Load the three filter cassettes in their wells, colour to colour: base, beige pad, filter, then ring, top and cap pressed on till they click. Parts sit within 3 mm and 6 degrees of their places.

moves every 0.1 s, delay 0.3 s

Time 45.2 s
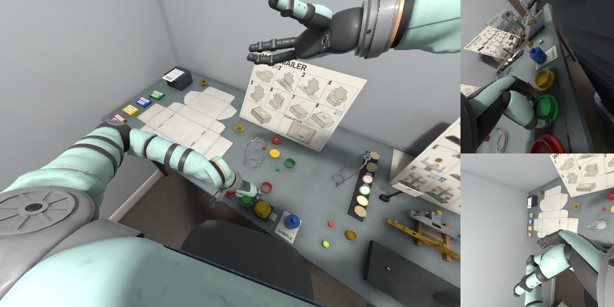C558 R514522316403475503481580557080t513490603i518589604m503590605e618522258 L513643292500600500400500507036t512486604i517437605m503438605e422581315 E517552

R592490539469524566500e515533481
R604508533471526566500e513530479
R611520522479528562500e512525476
R611520506490533551500e510518476
R606514487500538538500e507512479
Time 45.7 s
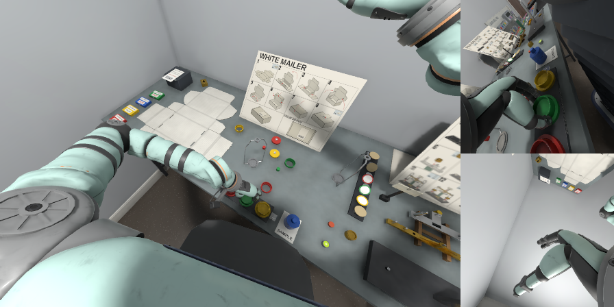C558 R556506339493425565417541538080t513490603i518589604m503590605e627539250 L513642292500600500400500507036t512486604i517438605m503438605e421581315 E517552

R599512471505541529500e506508480
R591510458508541523500e504505482
R581509448509541519500e504504482
R571504438511541517500e504501482
R558482436514532521500e503494482
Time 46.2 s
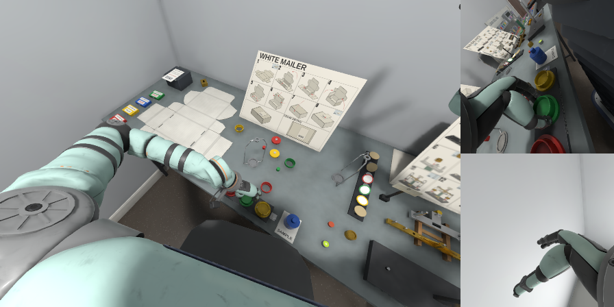C558 R617517334581459542448483583080t513490603i518589604m503590605e633548236 L513643292500600500400500507036t512486604i517438605m503438605e421581315 E517552

R540458444516517528500
R522453456516504532500
R509473477513493535500
R499498498510484538500e500498499
R490510508508480538500
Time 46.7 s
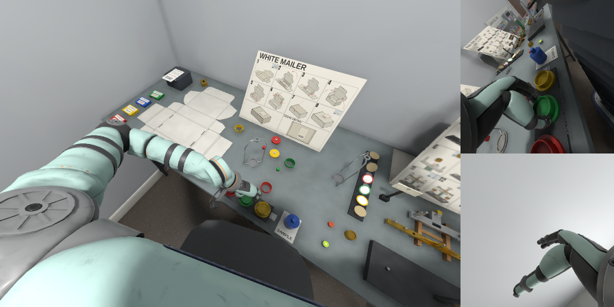C558 R649510302600499490508455589080t513490603i518589604m503590605e634544224 L513643292500600500400500507036t512487604i517438605m503438605e421581315 E517552

R483511508507480537500
R482516504505485537500
R488529498500493536500
R495540492494501534500
R498542489492505531500e501504490
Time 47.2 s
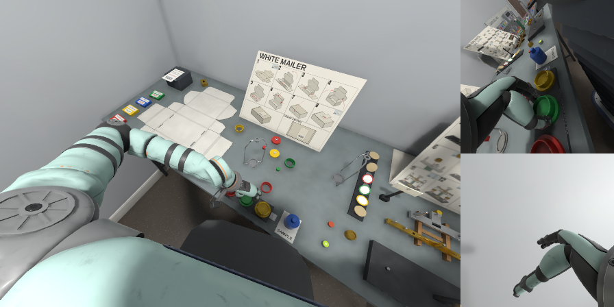C558 R645513303574563522517450585080t513490603i518589604m503590605e635543223 L513643292500600500400500507036t512487604i517438605m503438605e421581315 E517552

R497536487492507528500e501506495 Le501498501
R496529487491507524500e500503497
R495522488492506520500e500501496
R494519489494505516500e500502497
R496514491495505512500e500501498
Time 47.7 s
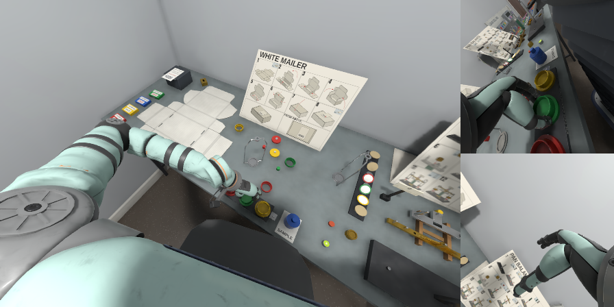C558 R641535298526596512545477587080t513490603i518589604m503590605e635545218 L513642292500600500400500507036t512487604i517438605m503438605e421581316 E517552

R497509493496504509500e500499498
R497506495497502506500e500500500
R498502496498501503500e500500500
hold
hold
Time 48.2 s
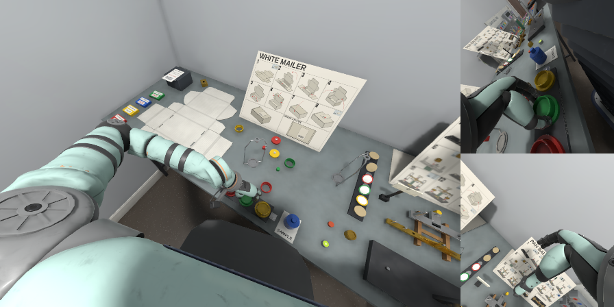C558 R638544293502600501555498583080t513490603i518589604m503590605e635546216 L513643292500600500400500507036t512487604i517438605m503438605e421581315 E517552

hold
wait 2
R498497499
R497497499
hold
R499498499
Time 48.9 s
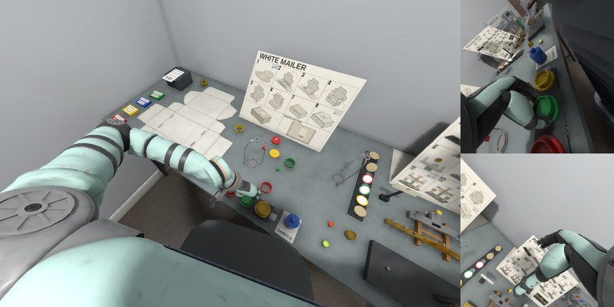C558 R638545293500600500556500583080t513490603i518589604m503590605e635546216 L513643292500600500400500507036t512487604i517438605m503438605e421581315 E517552

hold
Lt501486498i500508499
Lt501493499i500504499m500502499
Lt500501500i499500500m500499500
Li500499500
Lt500501500i500498500m500498500
Lt500501500i500498500m500497500
Lt500503500i500496500m500496500
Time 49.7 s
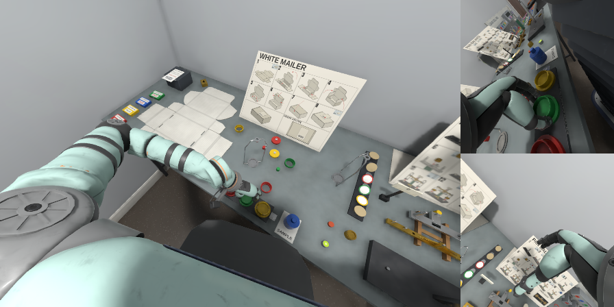C558 R638544293500600500556500583080t513490603i518589604m503590605e635545216 L513643292500600500400500507038t512488604i517437605m503438605e421581315 E517552

Lt500504500i500495500m500495500
Lt500502500m500496500
Lt501500500
hold
R498504499t500506501i500494501m500494500 L499493500500499500500t501502500i500497500m500496500
R498514498t500511501i500489501m500488500 L498484500500498500500t500502500
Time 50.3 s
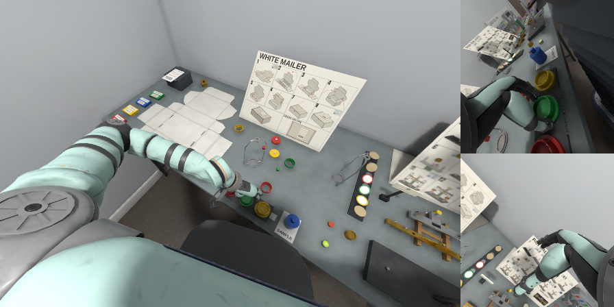C558 R638544293500600500556500583080t513490603i518589604m503590605e635545215 L513643292500600500400500507048t512492604i517431605m503432605e421581315 E517552

R498525498t500511501i500488501m500488500e500525498 L496473502500495500500
R499535499t500512500i500489500m500488500e499535498 L493465506500490500500m500499500
R499542499t500512500i500489500m500488500e496542499 L486464514500486499500
R499546499t500512500i500489500m500488500 L477469523500485499500
R498548499500500500500t500513500i500489500m500488500 L470478530500484500500
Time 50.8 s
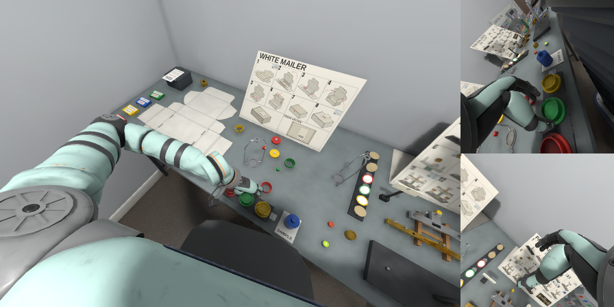C558 R638553292500600500556500583065t513500605i518577606m503578605e635551214 L512634293500600500400500501052t513493604i517429605m503428605e420578316 E517552

R497549499t500511500i500490500m500489500e487546496 L467488534500484500500
R498548499t501514498i500490499m500495499e484546497 L469494538500484500500
R499548500t500499500i500497500m500498500e481543496 L473497541500484500500
R499549500t500501500i500499500m500499500e478540494 L482499544500484500500
R499549499t501516495i500488496m500493498e477537493 L493499547500485501500
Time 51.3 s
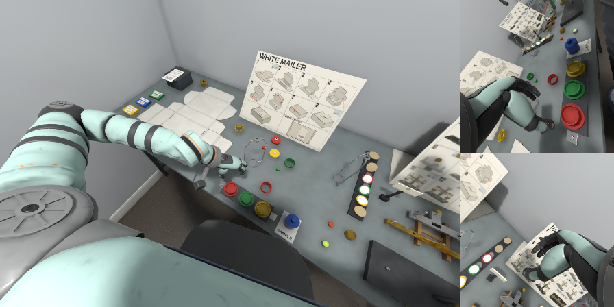C558 R638580292500600500556500583031t513517605i518561606m504561605e630575212 L498622309501600500404501472053t513494604i517428605m503428605e405564313 E517552

R500546499t500501500i500500499m500498500e478532493 L502499548501485501500
R500541500i500502501 L509499548501484500500
R499532499i500507502 L512500544501485500500
R499522499 L512500539501487500500
R499512499m500501500 L510501530501489500500
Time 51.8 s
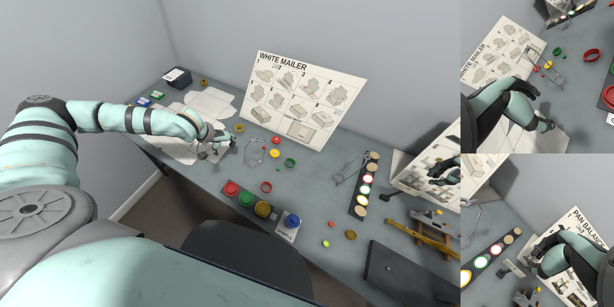C558 R638607292500600500556500583015t513527603i518554604m504557604e619596209 L493622334500600500417500445053t513494604i517428605m503428605e401559312 E517552

L507503521501492500500
R499499499 L504503511501495500500
L501501504
hold
hold
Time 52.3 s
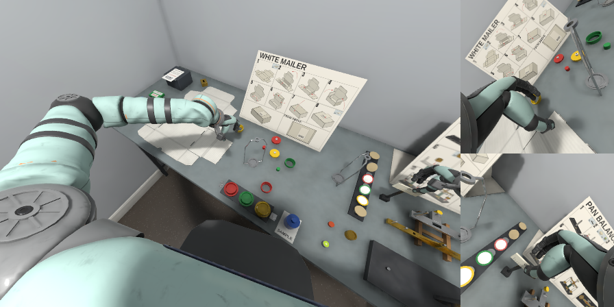C558 R638616292500600500556500583025t513520604i518559605m503559605e614602206 L498624352500600500430500429053t513494604i517428605m503428605e411563317 E517552

R499500499
R500507499
R501514500
R501515500
R499512500
R499508499
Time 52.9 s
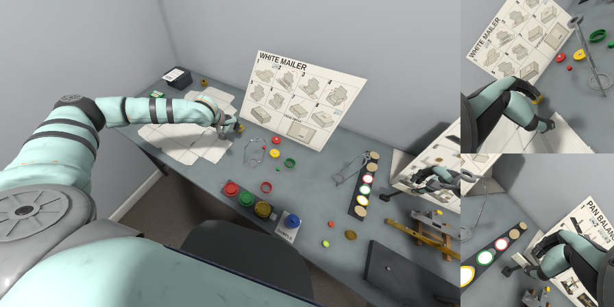C558 R638617292500600500556500583026t513520604i518559605m503559605e613602206 L498624352500600500431500428053t513494604i517428605m503428605e412564317 E517552

R499505499
hold
hold
Rt500502500i500497500m500498500
Rt500505500i500495500m500495500
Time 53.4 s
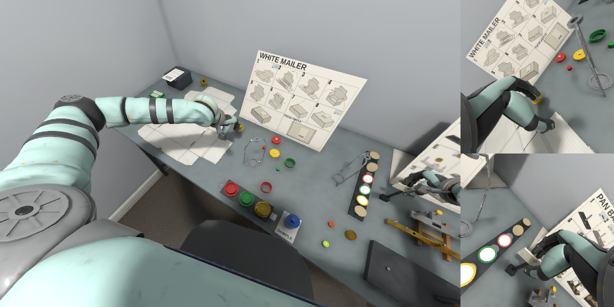C558 R638624293500600500556500583026t513520604i518559605m503559605e611605205 L498624352500600500431500428053t513494604i517428605m503428605e412564317 E517552

hold
Rt500504500i500495500m500495500
Rt500503500i500495500m500495500
Rt500503500i500495500m500495500
Rt500504500i500495500m500495500
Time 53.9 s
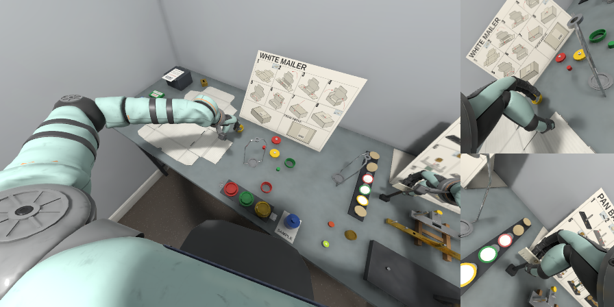C558 R638624293500600500556500583017t513524604i518554605m504554605e611605205 L498624352500600500431500428053t513494604i517428605m503428605e412564317 E517552

Rt500504500i500495500m500495500
Rt500504500i500495500m500495500
Rt500504500i500494500m500495500
Rt499504500m500495500
Rt500501500m500498500
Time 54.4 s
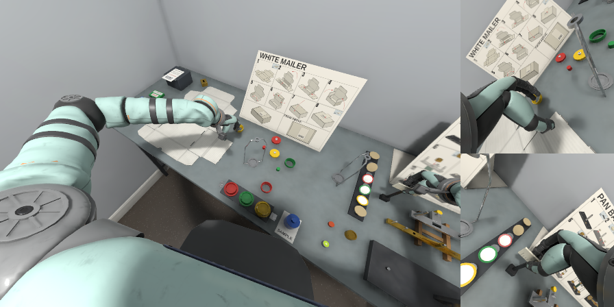C558 R638624293500600500556500583005t513529604i518547606m504547605e611605205 L498624352500600500431500428053t513494604i517428605m503428605e412564317 E517552

R500499499t500505498i499496498m500499499
Rt501511496i499493497m500498498
Rt501514494i499492496m500497497
hold
Ri499491496m500495498
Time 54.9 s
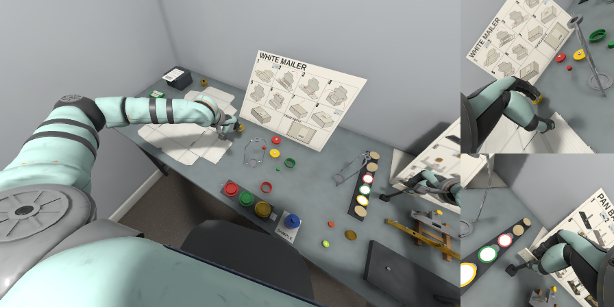C558 R638624293500600500556500583000t513531605i518543606m503544605e611605205 L498624352500600500431500428053t513494604i517428605m503428605e412564317 E517552

Rt501512496
hold
R499497499
R499493499
R499488500
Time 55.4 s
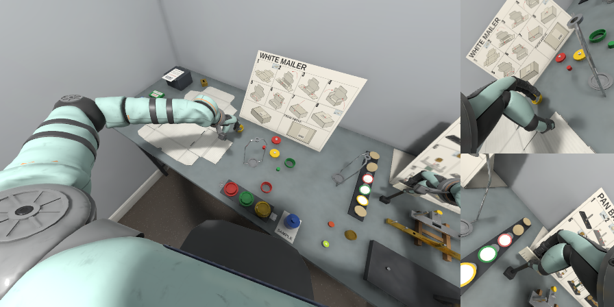C558 R638624293500600500556500583000t513532604i517543605m503543605e611605205 L498624352500600500431500428053t513494604i517428605m503428605e412564317 E517552

R497481501e504497507
R494475504
R489473511
R485473518
R482479525
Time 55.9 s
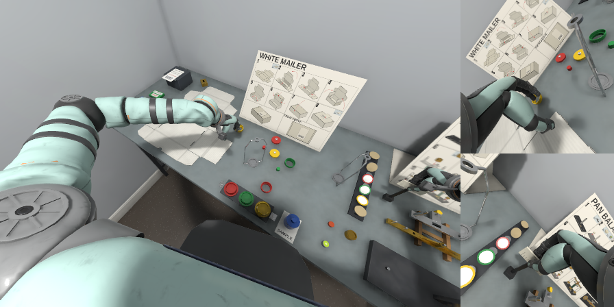C558 R637619293500600500556500583000t513532604i516543605m503543605e612604206 L498624352500600500431500428053t513494604i517428605m503428605e412564317 E517552

R483486530
R486491534
R490495536
R492498536
R492499536
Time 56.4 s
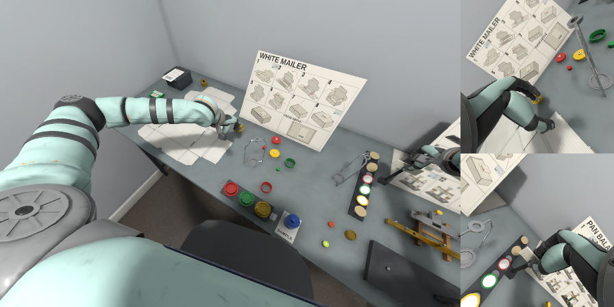C558 R630608306500600500556500583000t513532604i516543605m503543605e616600219 L498624352500600500431500428053t513494604i517428605m503428605e412564317 E517552

R489502535
R485505533
R480508529
R475510526
R473512522
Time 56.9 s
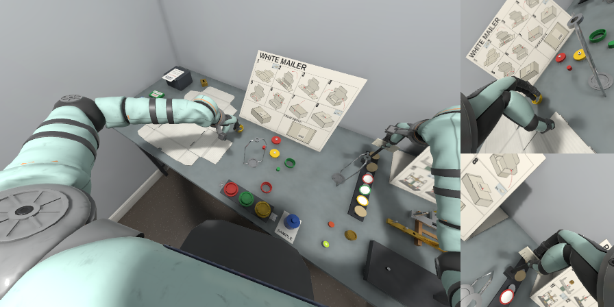C558 R624609326500600499556501583000t513532604i516543605m503543605e613597238 L498624352500600500431500428053t513494604i517428605m503428605e412564317 E517552

R473514519
R477516514
R483517509
R491514504
R496510501
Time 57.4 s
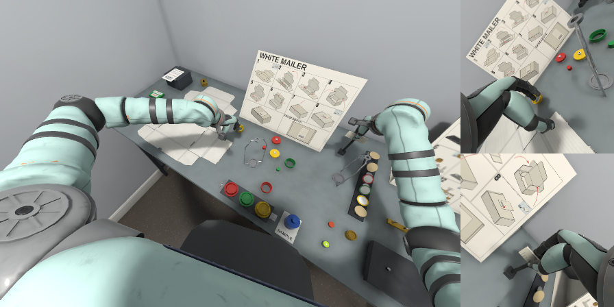C558 R611616340500600500556500583000t513532604i516543605m503543605e605598250 L498624352500600500431500428053t513494604i517428605m503428605e412563317 E517552

R498505500
hold
hold
hold
hold
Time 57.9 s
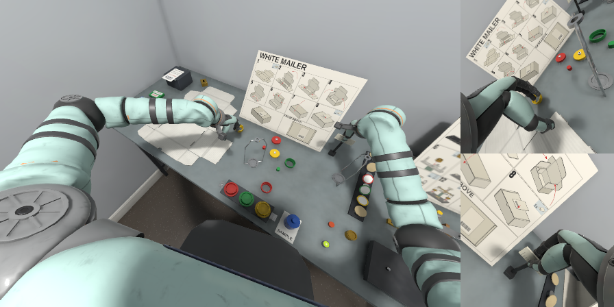C558 R607623342500600500556500583000t513532604i516543605m503543605e602600251 L498624352500600500431500428053t513494604i517428605m503428605e412563317 E517552

hold
R501498499
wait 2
Rt500512495m501496498
hold
R500499498
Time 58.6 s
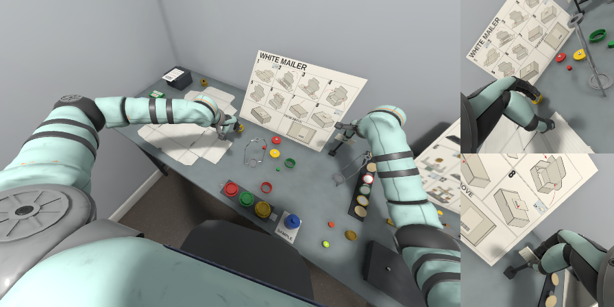C558 R608623342500600500556500583000t513532604i516543605m503543605e602600251 L498624352500600500431500428053t513494604i517428605m503428605e412563317 E517552

R500501498
R500502498
R500502499
R500501499
R500500499
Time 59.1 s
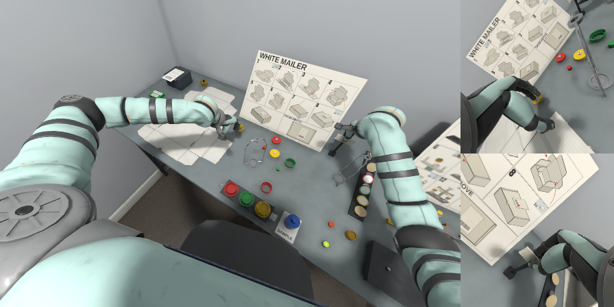C558 R608623342500600500556500583000t512532604i516543605m503543605e602601251 L498624352500600500431500428053t513494604i517428605m503428605e412563317 E517552

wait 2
Rt500509497i500493498m500497499
Rt500503499i500498499m500499499
Rt500499500i500501500m500501500
Rt500499500m500501500
Rt500498500i500502500m500502500
Rt500498500i500502500m500503500
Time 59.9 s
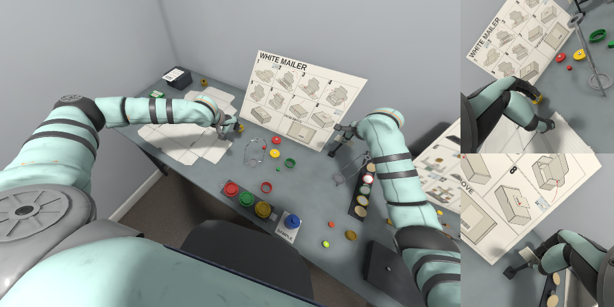C558 R608624342500600500556500583000t512532604i516544606m503543605e602601251 L498624352500600500431500428053t513494604i517428605m503428605e412564317 E517552

Rt500494500i500507500m500507500
Rt500490500i500512500m500512500
Rt500492500i501511500
Ri501507500
hold
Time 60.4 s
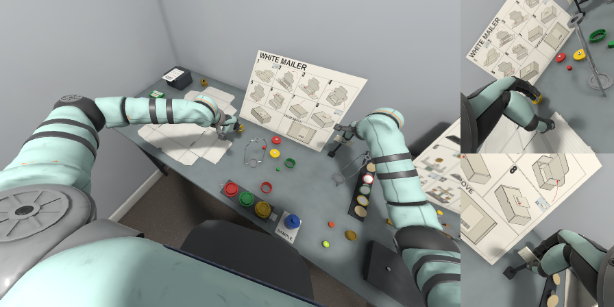C558 R608624342500600500556500583009t512527604i516549605m503549605e602601251 L498624352500600500431500428053t513494604i517428605m503428605e412564317 E517552

hold
hold
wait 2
R499492498
R499485497
R503477496
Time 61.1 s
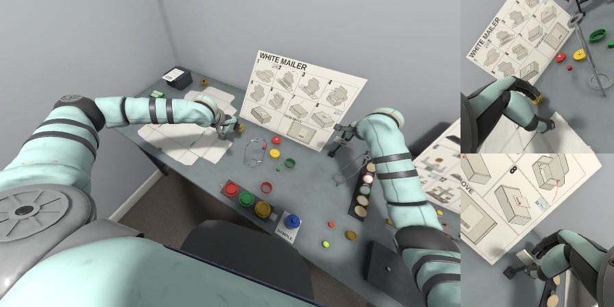C558 R608624342500600500556500583024t512521604i517558605m503558605e602601251 L498624352500600500431500428053t513494604i517428605m503428605e412563317 E517552

R509472494500498500500
R522479491500492500500
R535489490500487500500
R541500489500486500500
R541507490500487500500
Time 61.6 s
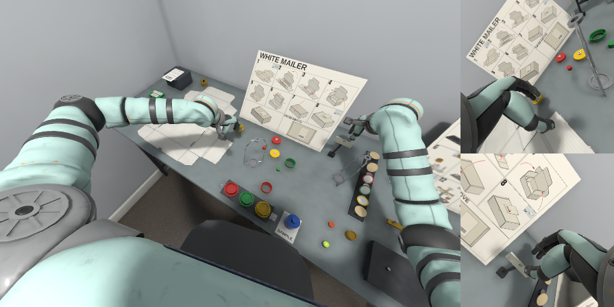C558 R611615340500600500553500585024t512521604i517558605m503558605e604599251 L498624352500600500431500428053t513494604i517428605m503428605e412563317 E517552

R536511492501487500500
R529512493501488500500
R520508495500491500500
R511504497500493499500
R504501499
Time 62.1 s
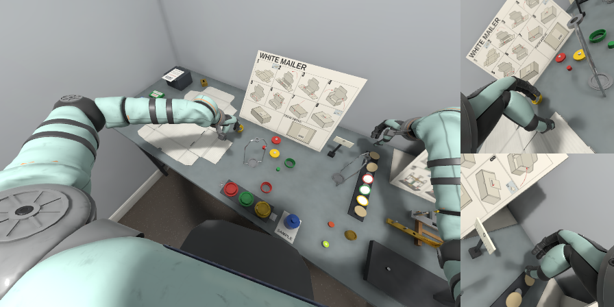C558 R631618335500600500530500595024t512521604i517558605m503558605e614594243 L498624352500600500431500428053t513494604i517428605m503428605e412564317 E517552

R500499499
hold
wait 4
R498499499500499500500
hold
hold
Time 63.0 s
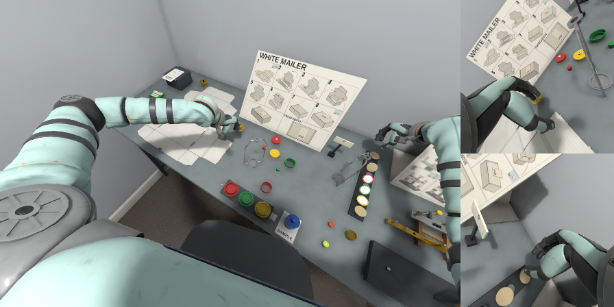C558 R636620335500600500522500598024t512521604i517558605m503558605e616592242 L498624352500600500431500428053t513494604i517428605m503428605e412564317 E517552

hold
Ri500502500
Rt500493502i499509502m500494497
Rt500482502i497520501m501482481
Rt500474500i496526499m502480467
Rt501475498i497522497m501488465
Ri498513497m501497478
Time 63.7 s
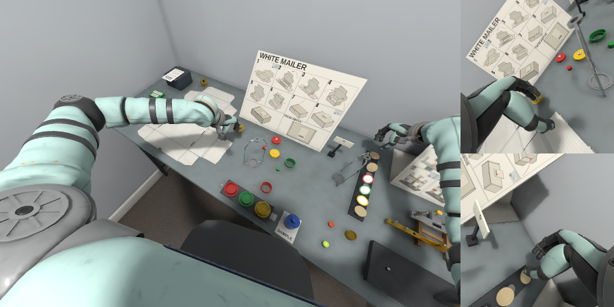C558 R636620335500600500521500598029t512517605i517563607m503554603e615592242 L498624352500600500431500428053t513494604i517428605m503428605e412564317 E517552

Rm501499491
Rm500499495
hold
R502501499t500508500i500495501
R507507500500498500500t500512497i500489498m500500499
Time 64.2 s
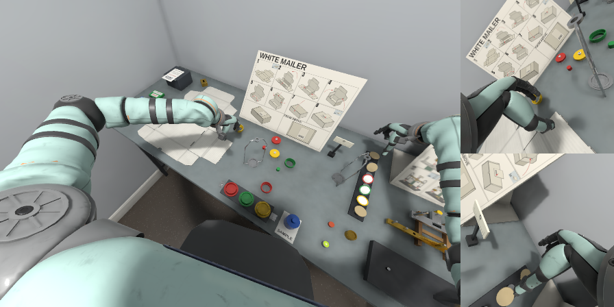C558 R636620335500600500521500598060t513490603i513589604m505537566e616592242 L498624352500600500431500428053t513494604i517428605m503428605e412564317 E517552

R513514500500496500500t500515491i500489496
R519520500500495500500t500514487i500489488
R520523500500494500500t500508493i499492493
R518524500501494500500t500503500i500496499m500500499
R513520500501495500500t500500498i500499497m501500500
